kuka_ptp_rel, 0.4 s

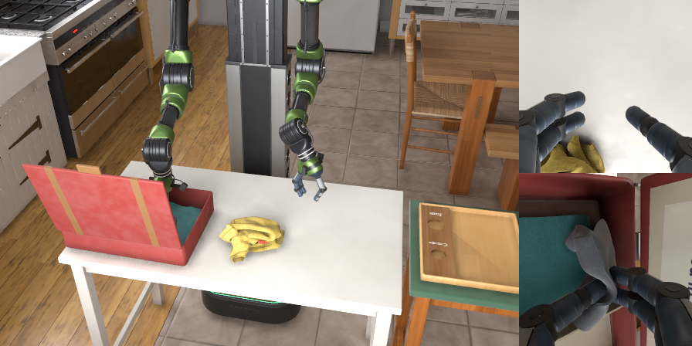R joints -7 19 63 1 -89 7, 624 -157 119, 53 0 -85, 85 -1 53, 0, tips 0 -7 142, 12 11 146, -12 10 145. L joints 0 -18 100 -39 -67 -104, 362 287 98, 0 0 -100, 42 91 0, 40, tips 0 29 145, 12 -28 146, -12 -28 146. Torso joints 817. Base. Camera 1903 487 1232, -81 -20 -56, -23 97 -1

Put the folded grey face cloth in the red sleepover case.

R: PTP_REL {A1 -0.45, A2 -4.41, A3 3.70, A4 0.07, A5 0.70, A6 0.43}
R: GRIP(0.6)
L: PTP_REL {A1 0.00, A2 0.06, A3 -0.06, A4 0.00, A5 -0.01, A6 -0.01}
L: GRIP(40.2)
